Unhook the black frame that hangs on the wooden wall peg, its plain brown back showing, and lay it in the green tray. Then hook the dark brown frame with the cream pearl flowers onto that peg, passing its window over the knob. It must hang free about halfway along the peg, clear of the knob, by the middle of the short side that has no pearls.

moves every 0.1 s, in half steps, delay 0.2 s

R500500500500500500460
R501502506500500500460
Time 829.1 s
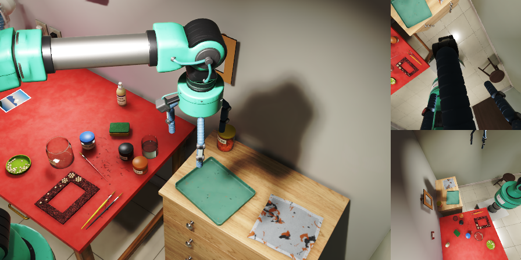C548 R509704436500600500589500454128e384635411

R501508515500498500460
R505520534500494498500
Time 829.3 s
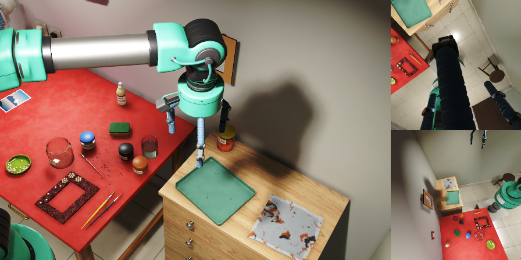C548 R509704436500600500589500454128e384635411

R507532553501492494462
R508542572505494487500
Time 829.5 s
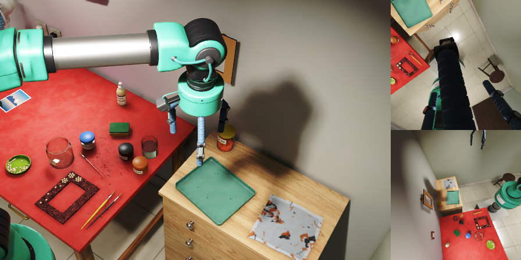C548 R509705438500600500589500455113e384635411

R511548587509498479500
R513552595512500474500
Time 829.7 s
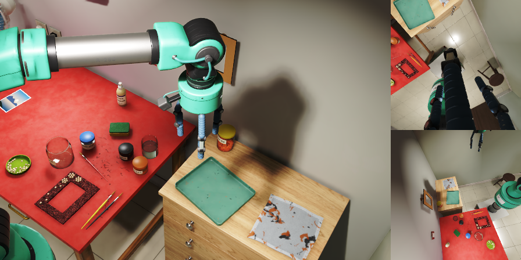C548 R511711447505600501591496458087e384635412

R517554598515504469500
R515554598520506466500
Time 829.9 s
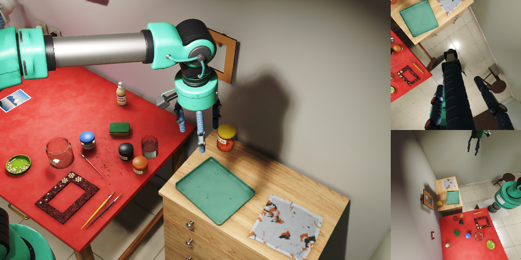C548 R512717457514599504590490457085e381635412

R513552595522506466500
R515552596524504466500
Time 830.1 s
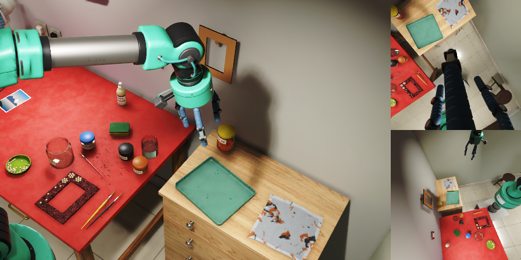C548 R513721465522597508588484455085e380636412

R517552598525504469500
R515550596529504470500
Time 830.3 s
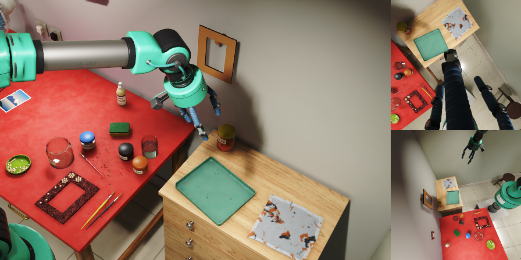C548 R515728478537592516584475451085e375636412

R515550596531504472500
R514550593530504474500
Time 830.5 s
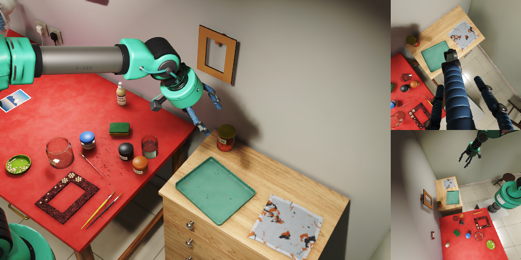C548 R517734488546585524580471447085e374637412

R513550595532504474500
R514548593534502475500
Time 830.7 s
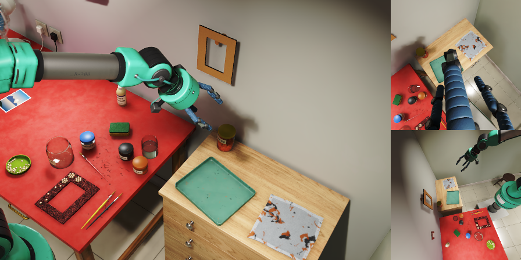C548 R519739498554578532576470443085e375638413

R516548592534502477500
R514546591535502479500
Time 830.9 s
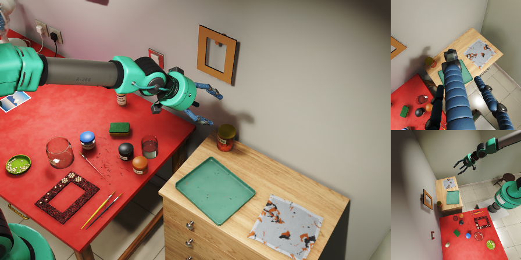C548 R520744508561568540573470438085e378640415

R511546595535500479500
R509544596537500480500
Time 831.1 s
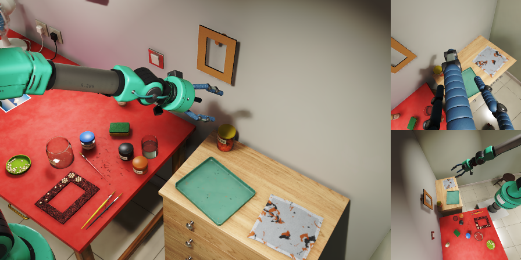C548 R522749518566559547570473434085e383642419

R511544595537500482500
R512546591536496484500
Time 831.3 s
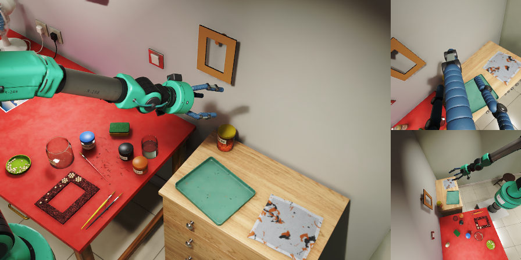C548 R523754528570547553568477431085e389645425

R513542587538492486500
R514538583538488486500
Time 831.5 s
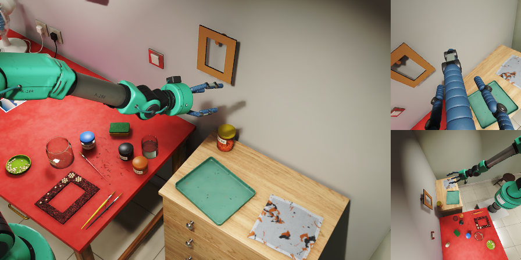C548 R524758535572539557567481429085e392647428

R513536579535484489500
R513538579533478491500
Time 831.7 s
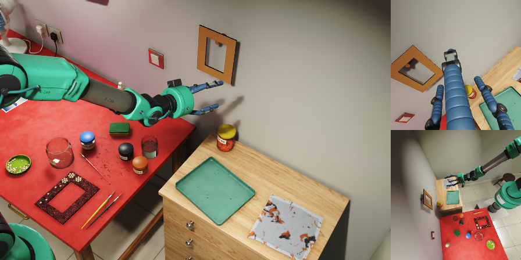C548 R525762544572528564569487429085e400652435

R514538585530474492500
R518540586524476495500
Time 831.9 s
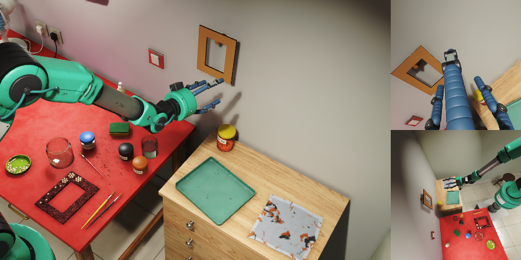C548 R527766553568518571573493432085e407658442

R518534576517480496500
R516520557511484496500
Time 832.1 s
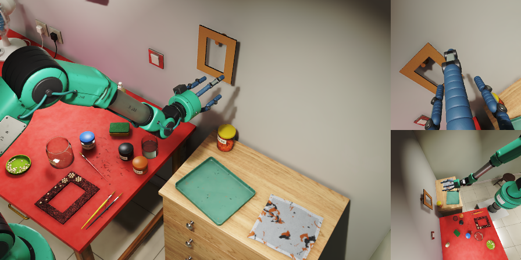C548 R528770563562509578578498438085e416665449

R516514538
R510504519
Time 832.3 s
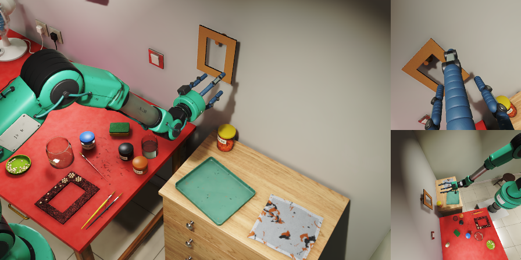C548 R530773570557504582582500443085e423672455

R503498507
hold
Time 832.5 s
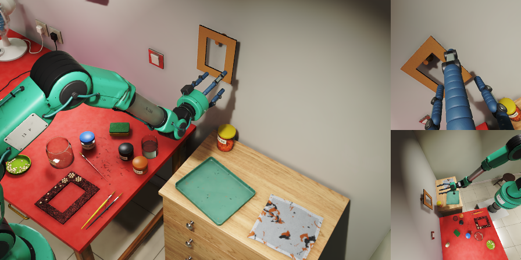C548 R532774574555502584584501445085e427676458

hold
hold
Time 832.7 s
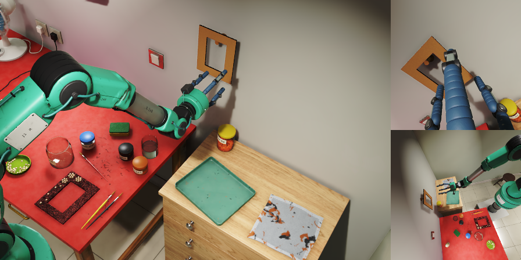C548 R532774574555502584584501445085e427676459

R503502507
R508506518
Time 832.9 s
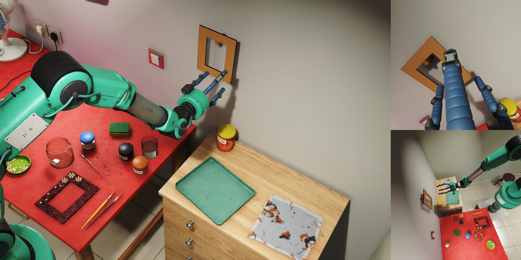C548 R532774574555502584584500445085e427676459

R514508536
R521508554
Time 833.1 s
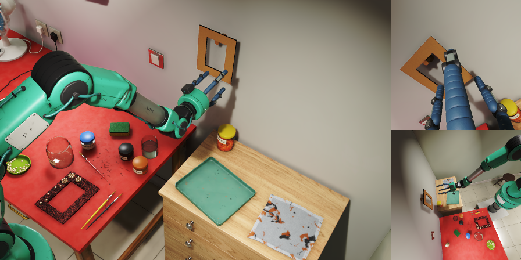C548 R532775575555502584584501445085e427676459

R529512570500502500500
R538512578
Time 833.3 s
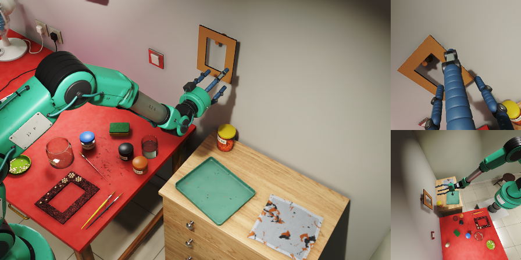C548 R534775580555502584584500445085e429678461

R536510570500502500500
R530506556
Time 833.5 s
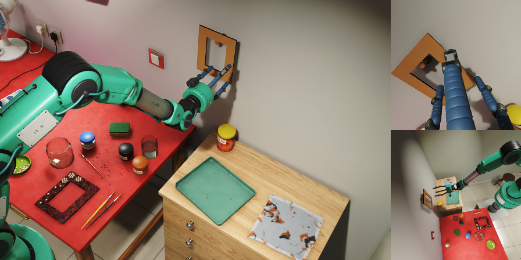C548 R539777590555502583583500445085e432684468

R525502543
R522500532
